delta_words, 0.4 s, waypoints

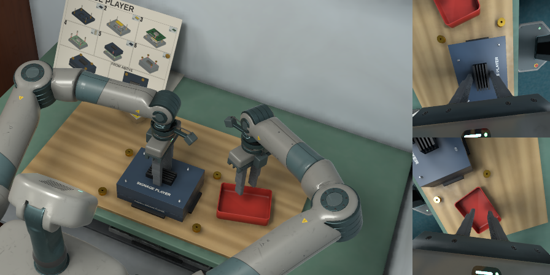R 200 1319 1086, 0 100 0, 78 0 62, 38. L -36 1324 1123, -1 100 0, -39 0 -92, 54. Base. Camera 2214, 5 72 69, 100 -7 0

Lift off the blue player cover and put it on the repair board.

R right 0 tipaway 0 L left 1 down 1 tipaway 0 close 25 B500500500
